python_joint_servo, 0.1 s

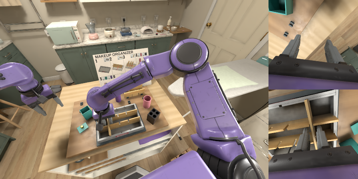R joints 126 9 56 105 -38 -70 100, 410 12 79, 0 0 -100, 8 100 0, 22. L joints 137 38 39 92 -28 -89 82, 538 252 167, 0 0 -100, -38 92 0, 66. Torso joints 699. Base. Camera 125 -30 586, 65 -26 -71, -37 -93 0
right.servo_j([2.208, 0.163, 0.984, 1.837, -0.657, -1.223, 1.739])
right.gripper.move(0.022)
left.servo_j([2.396, 0.662, 0.689, 1.608, -0.482, -1.558, 1.425])
left.gripper.move(0.066)
torso.move(0.699)
base.move(0.000, 0.000, 0.000)

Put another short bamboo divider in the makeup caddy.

right.servo_j([2.252, 0.188, 1.007, 1.836, -0.593, -1.278, 1.728])
left.servo_j([2.397, 0.662, 0.689, 1.610, -0.482, -1.558, 1.426])
